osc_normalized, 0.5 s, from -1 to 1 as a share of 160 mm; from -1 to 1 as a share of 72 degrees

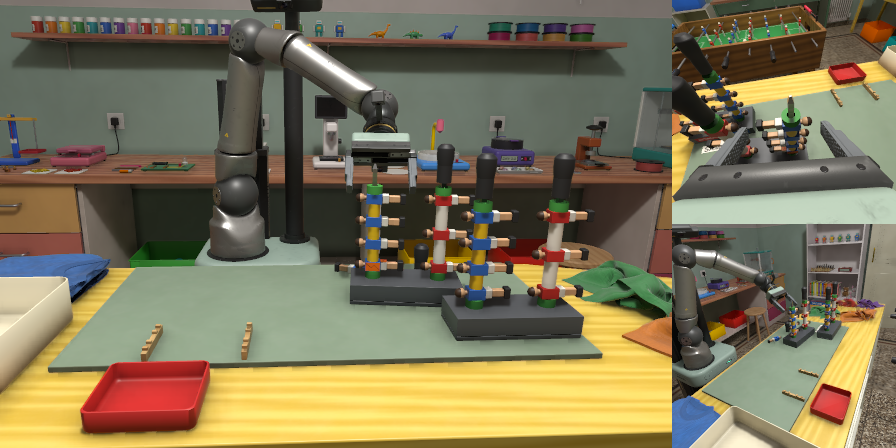R 455 320 215, 81 -9 -58, -11 -99 0, 103. Base. Camera 1364 186 393, -96 6 -27, 6 100 1

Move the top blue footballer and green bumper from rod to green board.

[0.142, -0.023, -0.054, 0.000, 0.000, 0.000, -0.87, 0.000, 0.000, 0.000]
